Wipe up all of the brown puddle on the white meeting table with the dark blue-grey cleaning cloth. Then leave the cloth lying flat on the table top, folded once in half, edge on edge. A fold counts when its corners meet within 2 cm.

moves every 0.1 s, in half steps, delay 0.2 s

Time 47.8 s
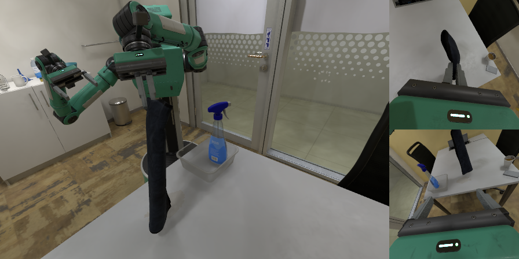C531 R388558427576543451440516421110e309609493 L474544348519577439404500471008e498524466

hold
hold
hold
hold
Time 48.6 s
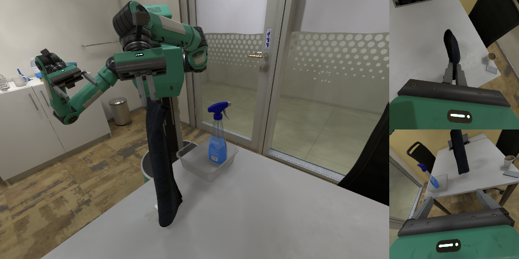C531 R388558427576543451440516421110e309609493 L474544348519577439404500471008e498524466

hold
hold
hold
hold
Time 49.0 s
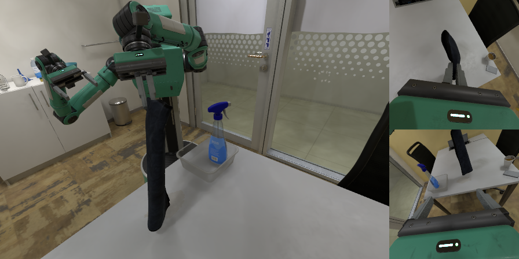C531 R388558427576543451440516421110e309609493 L474544348519577439404500471008e498524466

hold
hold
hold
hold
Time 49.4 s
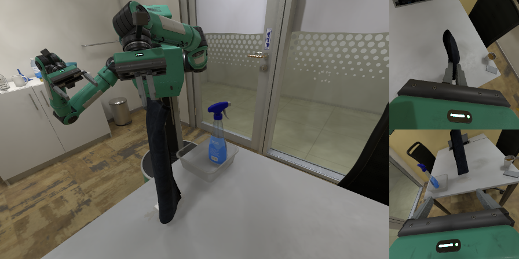C531 R388558427576543451440516421110e309609493 L474544348519577439404500471008e498524466

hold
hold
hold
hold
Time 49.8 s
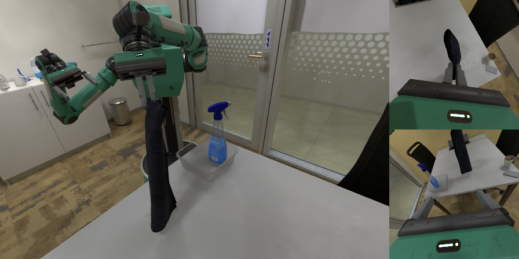C531 R388558427576543451440516421110e309609493 L474544348519577439404500471008e498524466

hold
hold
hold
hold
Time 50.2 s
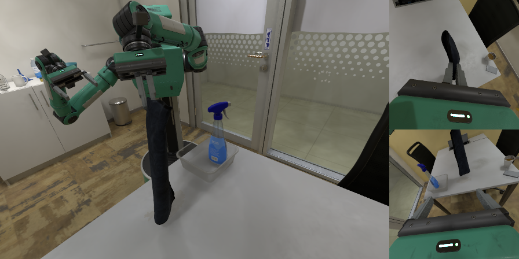C531 R388558427576543451440516421110e309609493 L474544348519577439404500471008e498524466

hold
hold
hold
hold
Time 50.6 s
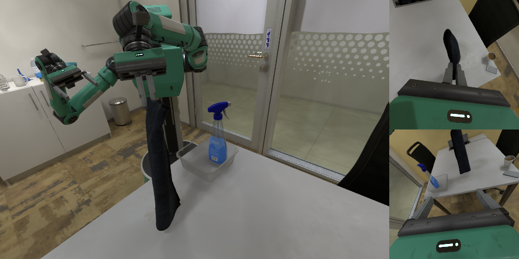C531 R388558427576543451440516421110e309609493 L474544348519577439404500471008e498524466

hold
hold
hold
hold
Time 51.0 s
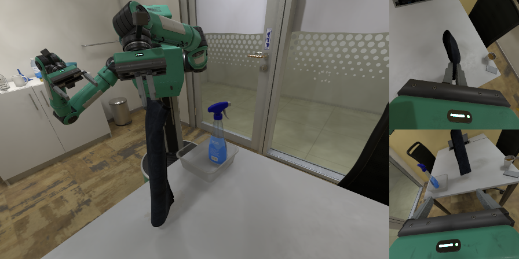C531 R388558427576543451440516421110e309609493 L474544348519577439404500471008e498524466

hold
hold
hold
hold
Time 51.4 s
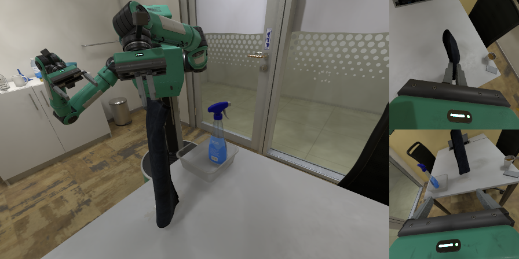C531 R388558427576543451440516421110e309609493 L474544348519577439404500471008e498524466

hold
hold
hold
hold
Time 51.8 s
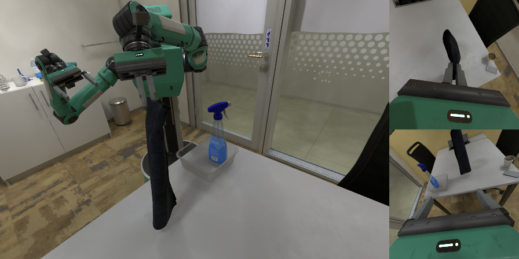C531 R388558427576543451440516421110e309609493 L474544348519577439404500471008e498524466

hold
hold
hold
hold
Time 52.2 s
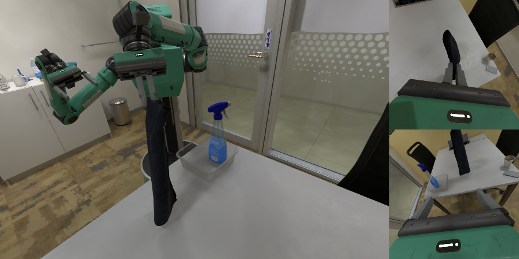C531 R388558427576543451440516421110e309609493 L474544348519577439404500471008e498524466

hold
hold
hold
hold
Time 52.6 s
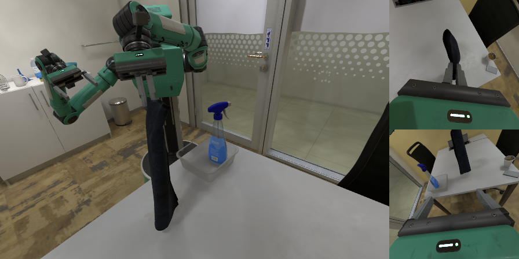C531 R388558427576543451440516421110e309609493 L474544348519577439404500471008e498524466

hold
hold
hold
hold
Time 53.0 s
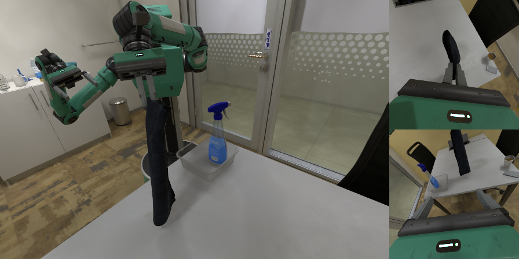C531 R388558427576543451440516421110e309609493 L474544348519577439404500471008e498524466

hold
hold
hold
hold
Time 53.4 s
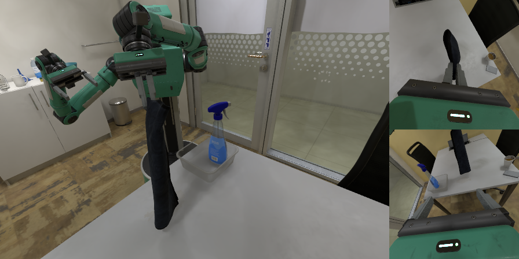C531 R388558427576543451440516421110e309609493 L474544348519577439404500471008e498524466

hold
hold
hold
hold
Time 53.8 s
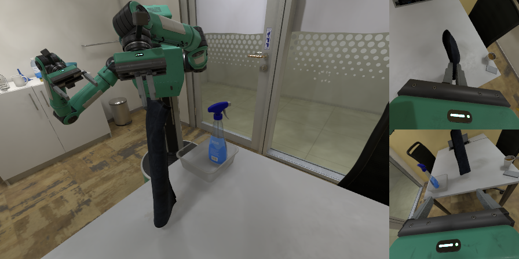C531 R388558427576543451440516421110e309609493 L474544348519577439404500471008e498524466

L526526505500502500500
L552552505502504501500
L572562504503504503500e578512500
L571554506
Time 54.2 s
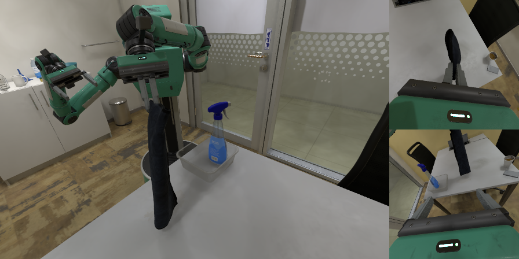C531 R388558427576543451440516421110e309609493 L479550348518577439404501473008e507525466

L572544509
L576538510502500501500
L580538512
L580538512502500501500
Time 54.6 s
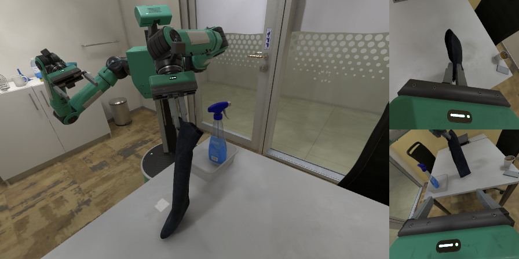C531 R388558427576543451440516421110e309610493 L494561349516578439404500474008e523526468

L580540512
L577542513502500501500
L574546514
L573546513502498501500
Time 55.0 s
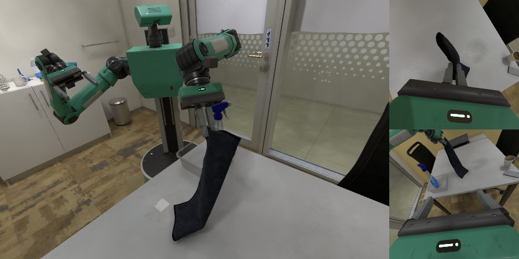C531 R388558427576543451440516421110e309610493 L511570351516579440403500474008e537530471

L570550514
L565554515
L565556515
L563558516
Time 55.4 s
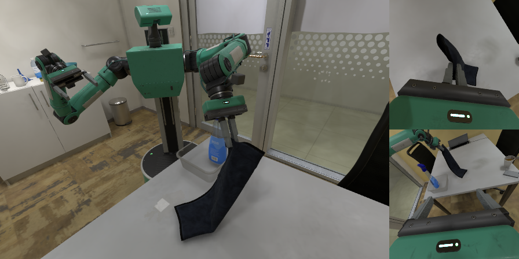C531 R388558427576543451440516421110e309610493 L528583354516579441404500473008e548535475

L560560517
L558562516502498501500
L556564517e524528510
L556562517
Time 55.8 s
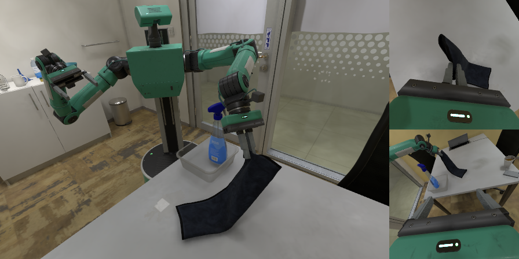C531 R388558427576543451440516421110e309610493 L540595357517579442404500472008e556541478

L552556516
L546552515
L542548513
L538546512
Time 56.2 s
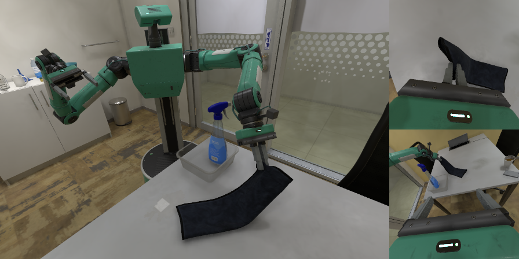C531 R389558427576543451440516421110e309610493 L551608360517580442404500472008e562547481

L538544512
L538544512
L538544512502498501500
L538544512
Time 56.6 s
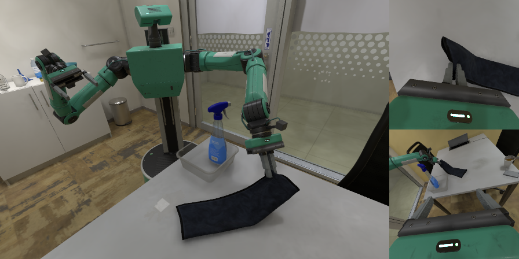C531 R388558427576543451440516421110e309610493 L559618362517580442404500472008e566552483

L537542511
L540542513
L541542511
L543540512
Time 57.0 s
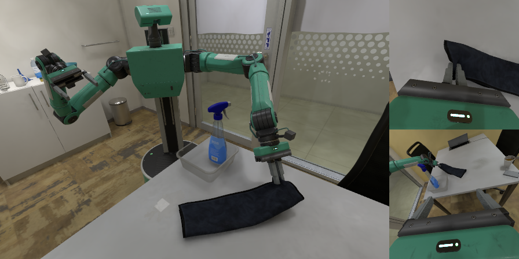C531 R389558427576543451440516421110e309610493 L569630364517580443404500472008e568558484

L541540511
L539536510
L524522506
L509506504
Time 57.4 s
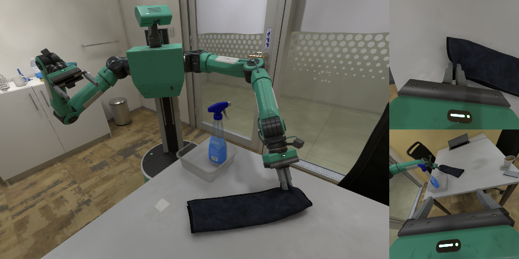C531 R389558427576543451440516421110e309610493 L577638365517580443404500472008e569564486

hold
hold
hold
hold
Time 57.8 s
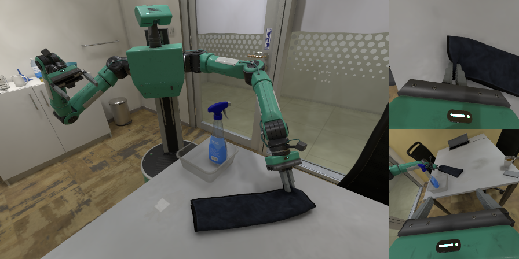C531 R389558427576543451440516421110e309610493 L578639366517580443404500471008e569565486

L497494503
hold
hold
hold
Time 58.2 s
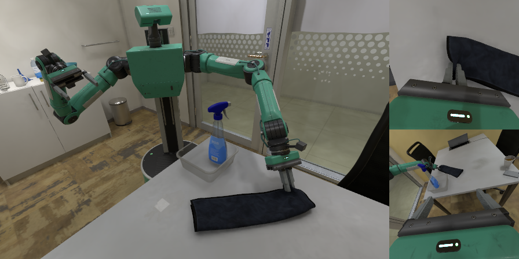C531 R389558427576543451440516421110e309610493 L578638366517580443404500471008e570564486

hold
Re503500497 L479458498502500501500e489476491
L459418494504500500500
L450400494504502500500
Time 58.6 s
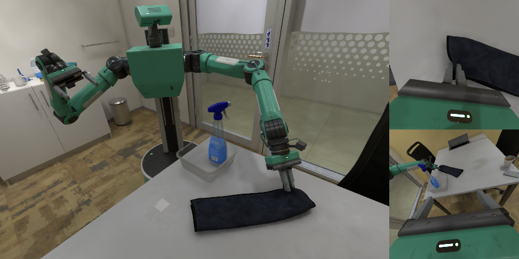C531 R389558427576543451440516421110e309610493 L576636365516581443404499472008e569562486

L450404494504502500500
L449406492504502500500
L446408490
L441412490502502496500
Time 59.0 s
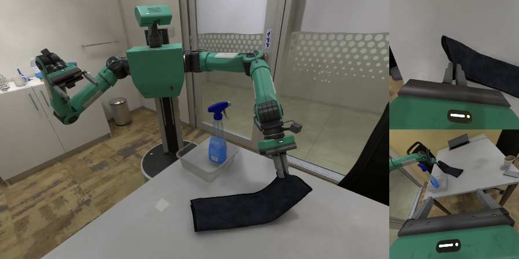C531 R389558427576543451440516421110e310610493 L565615363516582446404501473008e567551484

L436414488500504489500
L432416486499506487500
L430420486499506487500e452456475
L432422486498504488500e449458476
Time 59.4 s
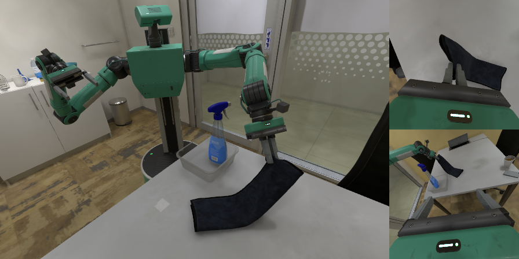C531 R389558427576543451440516421110e310610493 L552596360519582446403507476008e561542481

L432420486498504488500e446462475
L430422486498506488500
L428424485499506487500
L426430486497506486500
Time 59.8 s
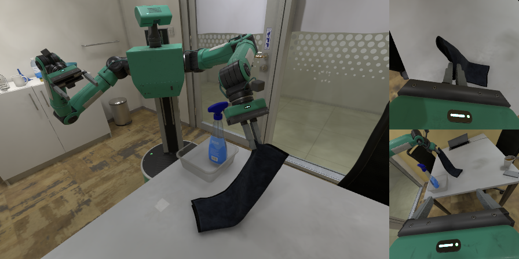C531 R388558427576543451440516421110e310610493 L537580357524579444403515480008e551533477

L421434486495506485500
L421442486496508483500
L419446485497508481500
L417452485495508481500
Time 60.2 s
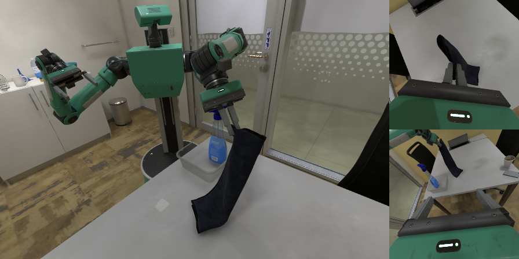C531 R388558427576543451440516421110e310610493 L520566353530575441405526484008e537526472

L417456486495510481500
L417456486494510482500
L419456487494508482500
L422462489496508483500
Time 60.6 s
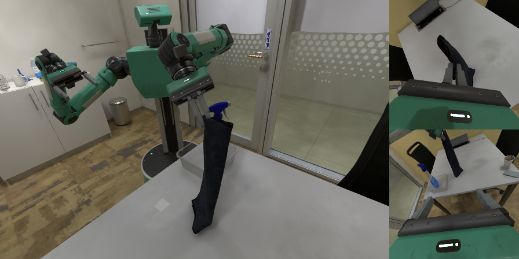C531 R388558427576543451440516421110e310610493 L501556349536569437408539490008e521523469

L428468491497508486500
L446476494497506488500
L460484498497504492500
L465488500498502495500
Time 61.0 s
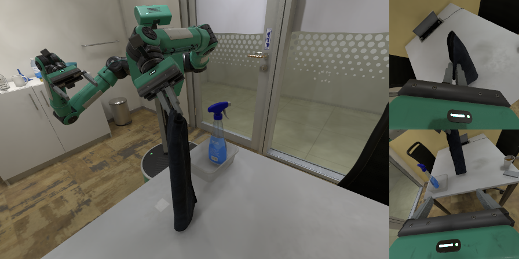C531 R388558427576543451440516421110e310610493 L485549347540563434413548493008e505523467

L465488500498502495500
L464490502499502493500
L464490502499502493500
L464490502499504493500
